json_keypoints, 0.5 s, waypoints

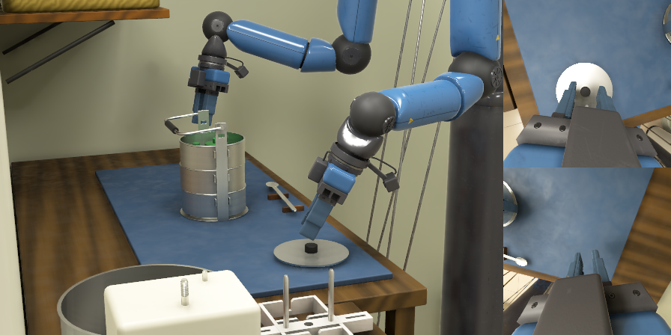R 451 -314 142, 24 11 -97, 42 -91 0, 20. L 414 294 66, 41 -20 -89, -42 -91 0, 40. Base. Camera 905 1519 523, -29 -92 -26, -95 30 -1
{"right": {"points": [422.3, -327.4, 258.0, 442.1, -295.8, 142.1, 459.2, -332.4, 142.1]}, "left": {"points": [364.7, 317.9, 173.1, 401.6, 266.9, 66.6, 427.1, 321.6, 66.3]}, "base": [0.0, 0.0, 0.000]}

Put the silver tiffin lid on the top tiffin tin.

{"right": {"points": [422.1, -327.8, 258.0, 441.8, -296.2, 142.2, 458.9, -332.8, 142.1]}, "left": {"points": [364.8, 316.9, 145.9, 400.8, 267.0, 38.5, 426.5, 321.6, 38.7]}, "base": [0.1, 0.1, 0.000]}
